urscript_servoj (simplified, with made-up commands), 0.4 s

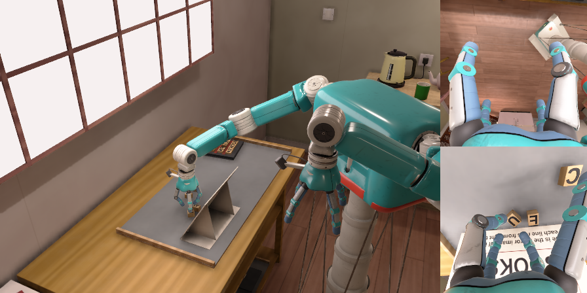R joints 54 36 -47 56 63 -84 -146, 568 -322 68, 0 1 -100, -98 20 0, 32, tips 0 -23 124, 99 0 106, 0 23 123, -36 0 129. L joints 94 68 -59 88 -74 112 -45, 464 319 461, 0 0 -100, 0 -100 0, 126, tips 0 73 123, 73 0 123, 0 -73 123, -73 0 123. Torso joints 529. Base. Camera 941 907 1043, -33 -80 -49, -92 39 -2
right: servoj([0.9416, 0.6350, -0.8173, 0.9687, 1.0912, -1.4722, -2.5550])
right: rq_move(190)
right: set_thumb([0.000, -0.023, 0.124])
right: set_index([0.099, 0.000, 0.106])
right: set_middle([0.000, 0.023, 0.123])
right: set_ring([-0.036, 0.000, 0.129])
left: servoj([1.6319, 1.1927, -1.0316, 1.5379, -1.2953, 1.9529, -0.7879])
left: rq_move(0)
left: set_thumb([0.000, 0.073, 0.123])
left: set_index([0.073, 0.000, 0.123])
left: set_middle([0.000, -0.073, 0.123])
left: set_ring([-0.073, 0.000, 0.123])
set_torso([0.529])
set_base([0.000, 0.000, 0.0000])

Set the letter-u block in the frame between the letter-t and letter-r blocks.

right: servoj([0.9177, 0.5892, -0.8342, 0.9060, 1.0659, -1.4086, -2.5709])
right: rq_move(191)
right: set_thumb([0.000, -0.022, 0.124])
right: set_index([0.098, 0.000, 0.107])
right: set_middle([0.000, 0.023, 0.124])
right: set_ring([-0.027, 0.000, 0.126])
set_base([0.000, 0.000, 0.0001])
